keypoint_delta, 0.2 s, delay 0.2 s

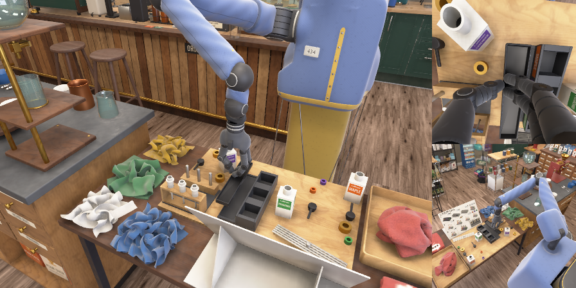R 60 703 871, 0 100 1, 91 0 -42, 0, tips 0 -10 176, 15 8 177, -15 8 177. Base. Camera 803, -1 56 83, 100 1 0

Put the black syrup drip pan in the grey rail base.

R497534502498499498498499498t500529482i500479489m500479489 B500500500
